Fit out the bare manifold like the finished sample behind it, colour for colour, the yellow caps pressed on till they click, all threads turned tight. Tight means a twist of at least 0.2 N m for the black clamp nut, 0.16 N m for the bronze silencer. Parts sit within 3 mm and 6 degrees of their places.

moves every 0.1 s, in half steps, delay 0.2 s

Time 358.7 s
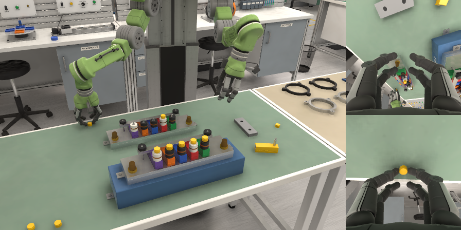C532 R417665511489597522410500456016t518484646i518517646m482515647r482485647e459594566 L552628495476597499501500400026t518521646i518479647m482480646r482521647e562589569

Rm500494500r500505500
Rm500494500r500505500
Rr500505500
Rt500504499i500494498m500494497r500506497
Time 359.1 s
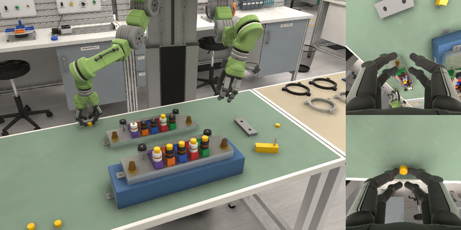C532 R416665511489597522410500456016t518485646i518517646m482509647r482491647e459594566 L552628495476597499501500400026t518521646i518479647m482480646r482521647e562589569

Rt500510496i500486495m500487492r500513493
R500498502t500514494i500480491m500481488r500518489
R500486502i500482492m500482490
R500468500t500511496i500484494m500485493r500515493
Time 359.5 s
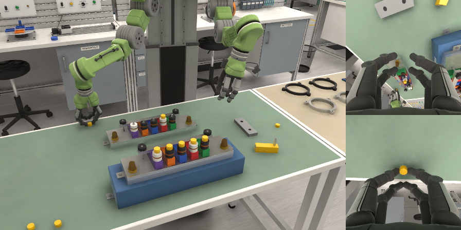C532 R417665511489597522410500456015t518485646i518516646m482506647r482493647e459594566 L552628495476597499501500400026t518521646i518479647m482480646r482521647e562589569

R504442498t500507498i500491497m500491496r500509496
R513422491500496500500t500505498i500493498m500493497r500507497
R534432469500490498500t500506497i500491497m500492496
R554454448502484498500t500508497i500489496m500489495r500510495
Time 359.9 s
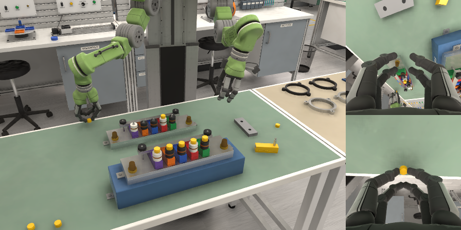C532 R417658511489597522410500457013t518486646i518515646m482505646r482494646e459592566 L552628494476597499501500400026t518521646i518479647m482480646r482521647e562589569

R570472439502482500500t500509496i500487495m500487494r500512494
R578482442500480500500t500511496i500485494m500485493r500514493
R585484456500478500500t500509497i500487495m500487494r500512495
R592482471500476498500t500510496i500485494m500486493r500514493
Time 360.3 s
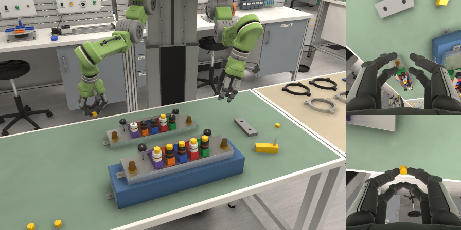C532 R427647501487597521415500447013t518486646i518515646m482505646r482494646e459586561 L552628495476597499501500400026t518521646i518479647m482480646r482521647e562589568

R597482483500476498500t500511495i500483493m500484492r500516492
R598484491500478498500t500513495i500481492m500482491r500518491
R598484491500478498500
R597484489500476498500
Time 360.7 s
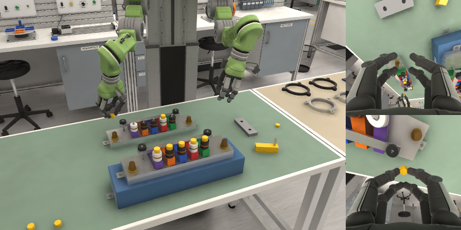C532 R447644493483597519426500433013t518487646i518515646m482505646r482494646e462583558 L552628494476597499501500400026t518521646i518479647m482480646r482521647e561589569

R595484489500476498500
R593484489500478498500
R584488492500482498500
R566494495500486498500
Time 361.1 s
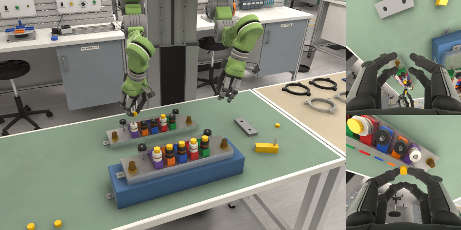C532 R468640490480597516439500421012t518487646i518515646m482505646r482494646e466580556 L552628495476597499501500400026t518521646i518479647m482480646r482521647e562589569

R538504497500490498500t500510495i500484493m500485492r500515492
R512510499t500509496i500486495m500487494r500513494
R500510502t500508497i500488496m500489495r500511495
R498504502t500505498i500492498m500493497r500507497
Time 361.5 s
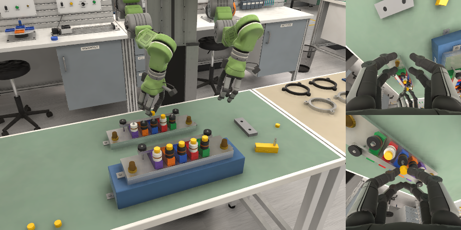C532 R482639489478597513448500415012t518487646i518515646m482505646r482494646e470579553 L552628495476597499501500400026t518521646i518479647m482480646r482521647e561589569

R498502502i500492497
hold
hold
hold
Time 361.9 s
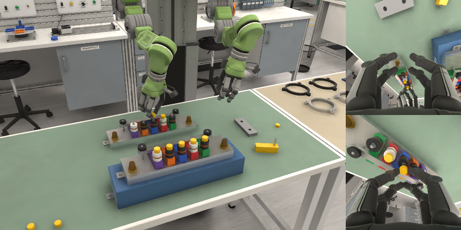C532 R483641489479597513449501414013t518486646i518516646m482505646r482494646e470580553 L552628495476597499501500400026t518521646i518479647m482480646r482521647e562589569

R502500502498500500500
R502502502
R500504504
R500506502
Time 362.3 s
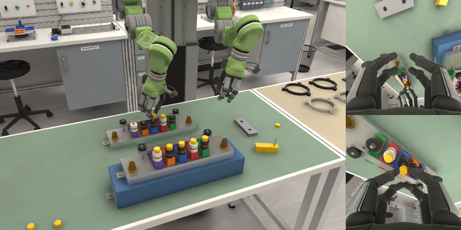C532 R483641488479597513449500414013t518486646i518515646m482505646r482494646e470580553 L552628495476597499501500400026t518521646i518479647m482480646r482521647e562589569

R500508502
R498508502
R500510502
R500510502
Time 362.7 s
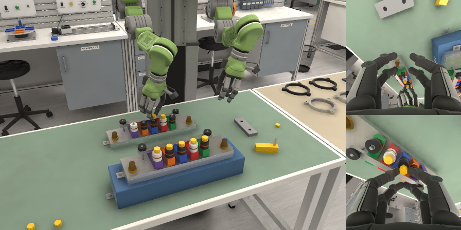C532 R483643489479597513449500414013t518486646i518515646m482505646r482494646e470581553 L552628495476597499501500400026t518521646i518479647m482480646r482521647e562589569

R500506502
hold
R500500502
hold
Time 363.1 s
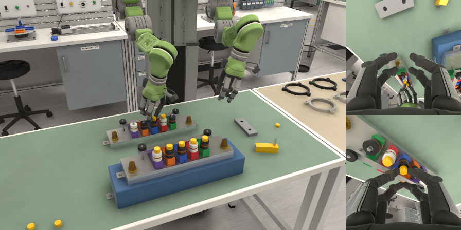C532 R483645489479597513449500414013t518486646i518516646m482505646r482494646e470582553 L552628495476597499501500400026t518521646i518479647m482480646r482521647e562589569

hold
R500490502
R500482502
R500482502
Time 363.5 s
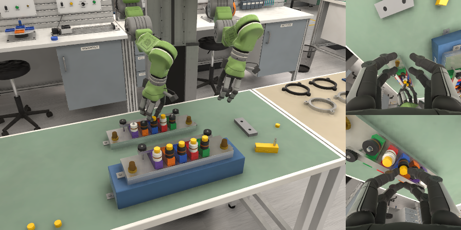C532 R483645489479597512449500414013t518486646i518516646m482505646r482494646e470582553 L552628495476597499501500400026t518521646i518479647m482480646r482521647e561589569

R500484502
R498490502
R498496502
hold
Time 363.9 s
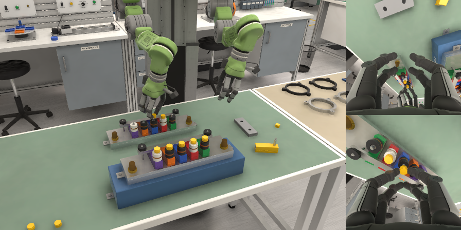C532 R483642489479597512449500414013t518486646i518516646m482505646r482494646e470580553 L552628495476597499501500400026t518521646i518479647m482480646r482521647e562589569

R500498502
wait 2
R505500488500502500500
R514502471500504500500
R524508446500506500500
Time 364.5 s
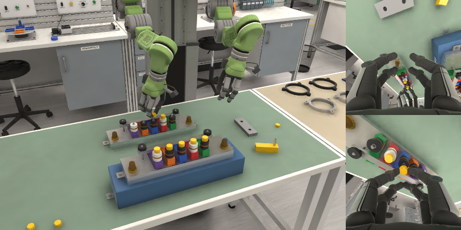C532 R483641489479597513449500414013t518486646i518516646m482505646r482494646e470580553 L552628495476597499501500400026t518521646i518479647m482480646r482521647e562589569

R533518427500506500500
R533538429498506500500t500506498i500491497m500491496r500508497
R528560444498504500500t500508497i500489496m500489495r500510495
R516570471t500509496i500487495m500487494r500512494
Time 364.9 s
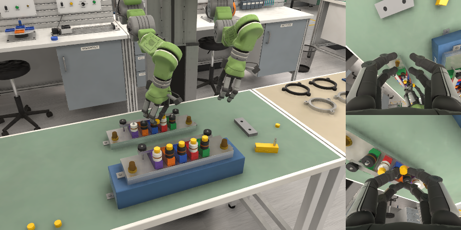C532 R488643478479597514445500416013t518486646i518516646m482505646r482494646e475579541 L552628495476597499501500400026t518521646i518479647m482480646r482521647e561589569

R503566492t500511496i500485494m500486493r500514493
R498548504t500512495i500483493m500484491r500516492
R498528504t500513494i500481492m500482490r500518491
R500514502t500510495i500483493m500485492r500515492
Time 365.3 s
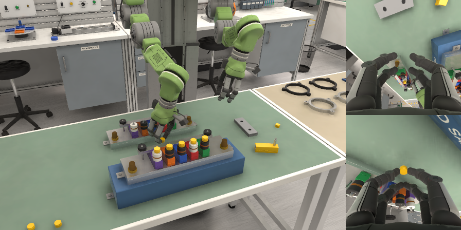C532 R492657469479597515444500417013t518487646i518516646m482505646r482494646e478582532 L552628494476597499501500400026t518521646i518479647m482480646r482521647e561589569

R500506500t500506498i500489497m500491496r500509496
Rt500504498i500491497m500493497r500507497
hold
hold
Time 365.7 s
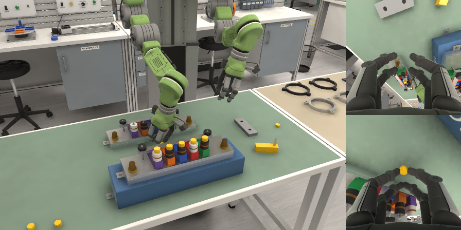C532 R492662470479597514444500417013t518487646i518516646m482505646r482494646e478584532 L552628495476597499501500400026t518521646i518479647m482480646r482521647e562589569

Rt500506498i500492497
hold
hold
R500508502
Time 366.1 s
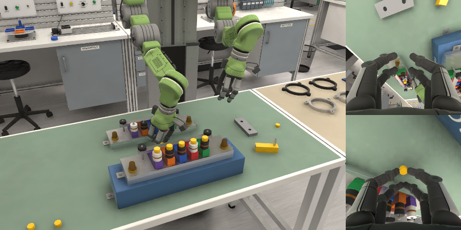C532 R492662469479597514444500417013t518486646i518515646m482505646r482493646e478584532 L552628495476597499501500400026t518521646i518479647m482480646r482521647e561589569

R500516504
R500516504
R500512502
R498508502
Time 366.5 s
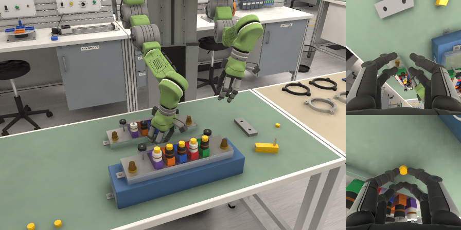C532 R492663470479597514444500417013t518486646i518515646m482505646r482493646e478585532 L552628495476597499501500400026t518521646i518479647m482480646r482521647e562589569

hold
Ri500491497m500492496r500509496
Rt500508497i500489496m500490495r500511495
Rt500509496i500487495m500488494r500512494
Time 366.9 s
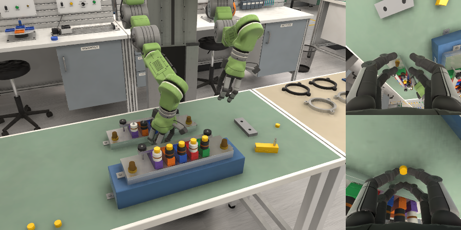C532 R492665470479597514444500417013t518486646i518515646m482505646r482493646e478585531 L552628495476597499501500400026t518521646i518479647m482480646r482521647e561589569

Rt500511496i500485494m500486493r500514493
Rt500509497i500488496m500488495r500512495
Rt500503499i500496499m500496498r500504499
R498502504500502500500t500499500i500501500m500501500r500499500
Rt500498500i500501500m500502500r500499500
Rt500497500i500502500m500502500r500498500
Rt500497500i500503500m500502500r500497500
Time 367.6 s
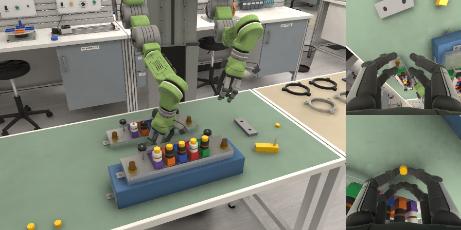C532 R492665470480597514443500418014t518486646i518516646m482506646r482493646e478585531 L552628495476597499501500400026t518521646i518479647m482480646r482521647e562589569

Rt500493500i500507500m500507500r500492500
Rt500490500i500511500m500514500r500487500
Rt500489501i500511501
Rt500491501i500510501
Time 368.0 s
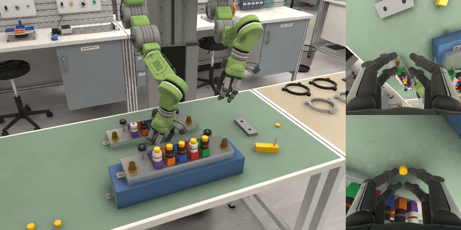C532 R492665470480597514443500418021t518482646i518519646m482511646r482488646e478585531 L552628495476597499501500400026t518521646i518479647m482480646r482521647e561589569

R500498502i500507501
R500486502t500502501i500498501
R500470502
R498440502t500505500
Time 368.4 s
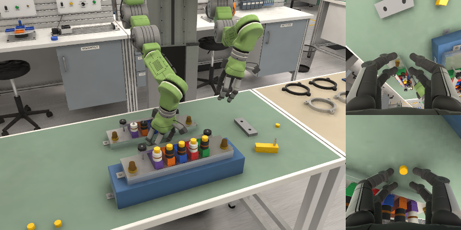C532 R492665470480597514443500418041t518472646i518529646m482521646r482479646e478585531 L552628495476597499501500400026t518521646i518479647m482480646r482521647e562589569

R498418502t500502500i500498500m500499500r500501500
R500418502t500507498i500491498m500491498r500509498
R500430502t500501500i500498500m500501500r500499500
R498448502
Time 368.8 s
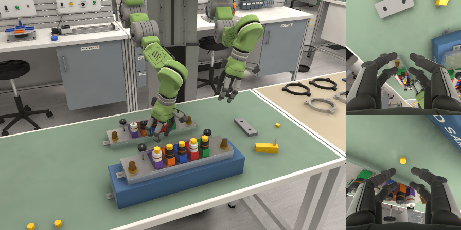C532 R492651470480597513443499418031t518477647i518524647m482521646r482479646e478581533 L552628495476597499501500400026t518521646i518479647m482480646r482521647e562589569

R498468502m500505501r500495501
R500486502
hold
hold
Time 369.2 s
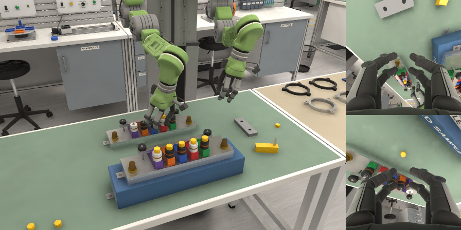C532 R492642470480597514443500418028t518478647i518522647m482522646r482478646e477576534 L552628495476597499501500400026t518521646i518479647m482480646r482521647e562589569

hold
R498498502 B501498501
B502490504
B505479508
B508468512
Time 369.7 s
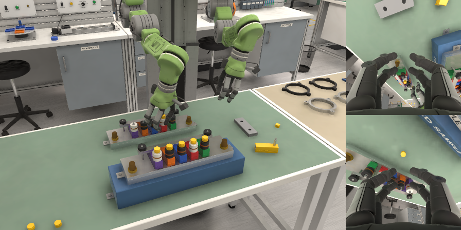C532 R492642470479597514443500418028t518478647i518522647m482522646r482478646e477575533 L552628495476597499501500400026t518521646i518479647m482480646r482521647e561589569

B510459515
B512451517
B514445520
B515442522
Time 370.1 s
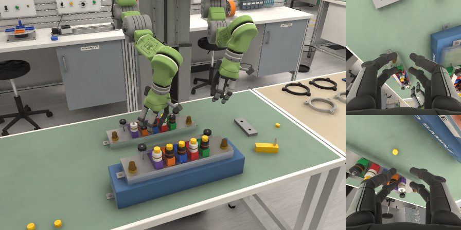C532 R485641464479597513446500416028t518478647i518522647m482522646r482478646e468575527 L544628491476597498504500400026t518521646i518479647m482480646r482521647e550589565

B515440523
B515440522
B515441521
B514446520
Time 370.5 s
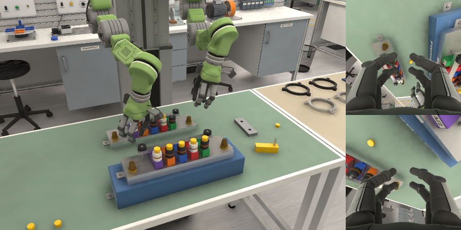C532 R471642453478597512451500413028t518478647i518522647m482522646r482478646e449575513 L529628483476597497510500401026t518521646i518479647m482480646r482521647e530589557

B512452518
B510459515
B508468512
B505479508
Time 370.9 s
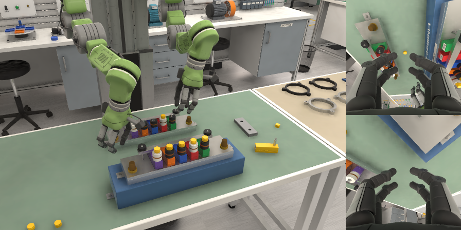C532 R456642438478597511457500410028t518478647i518522647m482522646r482478646e433575499 L512628472477597496517500401026t518521646i518479647m482480646r482521647e510589547

B502489504
hold
hold
hold
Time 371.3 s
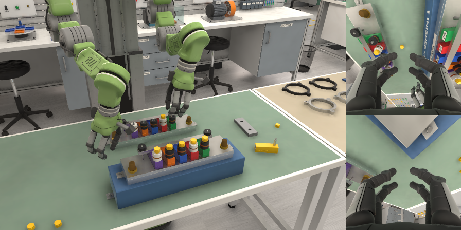C532 R451642432478597510459500409028t518478647i518522647m482522646r482478646e426575493 L506628468477597495520500402026t518521646i518479647m482480646r482521647e502589543

hold
hold
hold
hold
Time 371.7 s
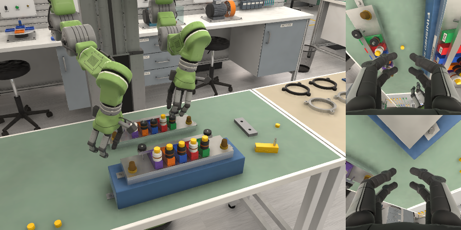C532 R452641433477597510459500409028t518478647i518522647m482522646r482478646e426575493 L507628469476597495520500402026t518521646i518479647m482480646r482521647e502589543

hold
hold
R489500491500488500500
R474504472500472500500
